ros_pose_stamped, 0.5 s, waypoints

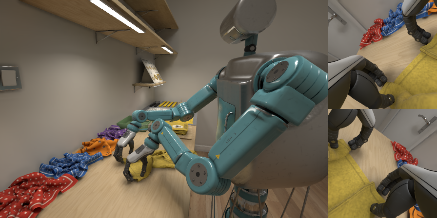R 566 -95 800, 1 1 -100, 61 79 1, 31, tips 15 24 125, 21 70 126, 4 70 125. L 481 34 800, 1 1 -100, -87 -50 -1, 31, tips 15 -24 124, 21 -70 126, 4 -70 126. Base. Camera 331 623 1220, 6 -97 -22, -100 -7 1
right_pose: {position: {x: 0.5661, y: -0.0946, z: 0.8002}, orientation: {x: 0.325, y: 0.946, z: 0.005, w: 0.003}}
right_gripper: {position: 0.0313}
right_thumb: {thumb_x: 0.0149, thumb_y: 0.0236, thumb_z: 0.1245}
right_index: {index_x: 0.0214, index_y: 0.0701, index_z: 0.1256}
right_middle: {middle_x: 0.0041, middle_y: 0.0696, middle_z: 0.1251}
left_pose: {position: {x: 0.4809, y: 0.0339, z: 0.8000}, orientation: {x: -0.866, y: 0.501, z: -0.002, w: 0.005}}
left_gripper: {position: 0.0315}
left_thumb: {thumb_x: 0.0150, thumb_y: -0.0237, thumb_z: 0.1245}
left_index: {index_x: 0.0210, index_y: -0.0701, index_z: 0.1257}
left_middle: {middle_x: 0.0040, middle_y: -0.0702, middle_z: 0.1256}
base: {forward: 0.0000, left: 0.0000, turn_left: 0.000}

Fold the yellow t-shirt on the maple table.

right_pose: {position: {x: 0.5664, y: -0.0950, z: 0.7949}, orientation: {x: 0.325, y: 0.946, z: 0.005, w: 0.003}}
right_gripper: {position: 0.0315}
right_thumb: {thumb_x: 0.0149, thumb_y: 0.0244, thumb_z: 0.1245}
right_index: {index_x: 0.0214, index_y: 0.0691, index_z: 0.1256}
right_middle: {middle_x: 0.0041, middle_y: 0.0697, middle_z: 0.1251}
left_pose: {position: {x: 0.4809, y: 0.0339, z: 0.7966}, orientation: {x: -0.866, y: 0.501, z: -0.002, w: 0.005}}
left_gripper: {position: 0.0312}
left_thumb: {thumb_x: 0.0151, thumb_y: -0.0246, thumb_z: 0.1245}
left_index: {index_x: 0.0210, index_y: -0.0693, index_z: 0.1257}
left_middle: {middle_x: 0.0041, middle_y: -0.0701, middle_z: 0.1257}
